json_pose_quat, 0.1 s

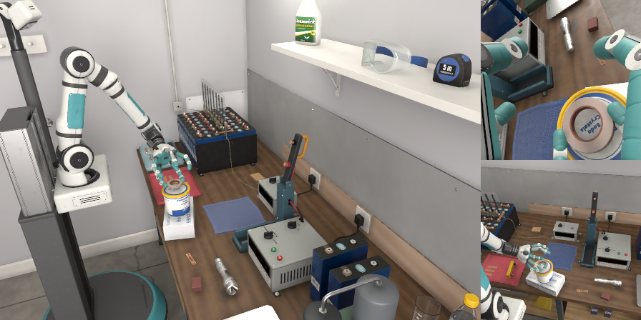R 413 -136 252, 17 -88 -44, -8 43 -90, 107, tips 0 -61 146, 58 -19 147, 37 50 147, -37 50 147, -58 -19 147. Camera 219 -1449 950, 30 84 -45, 93 -36 -4
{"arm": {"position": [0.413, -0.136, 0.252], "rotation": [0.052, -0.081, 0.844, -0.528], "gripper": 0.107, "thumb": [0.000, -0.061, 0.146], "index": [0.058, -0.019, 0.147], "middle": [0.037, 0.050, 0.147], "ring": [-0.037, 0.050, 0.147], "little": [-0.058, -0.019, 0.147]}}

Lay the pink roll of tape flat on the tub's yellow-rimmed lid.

{"arm": {"position": [0.414, -0.136, 0.251], "gripper": 0.092, "middle": [0.020, 0.046, 0.145], "ring": [-0.021, 0.046, 0.145]}}
